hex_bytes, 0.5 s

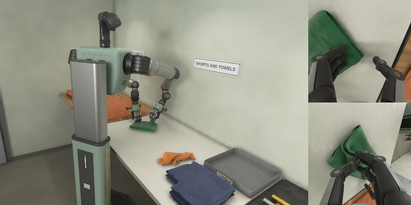R 20 642 1583, -45 81 -38, -62 -59 -51, 0, tips 0 -7 145, 23 -2 144, 0 11 148, -23 -2 144. L -137 685 1667, 4 100 -4, -55 5 83, 67, tips 0 43 145, 23 -42 147, 0 -41 146, -23 -42 147. Base. Camera 722, 1 30 95, 100 -5 0

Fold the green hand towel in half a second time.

8117F983C7DC81E7C5FFF800800800800800800800800800800800800800800800800800800776800800800800800800800800800800800800800800800
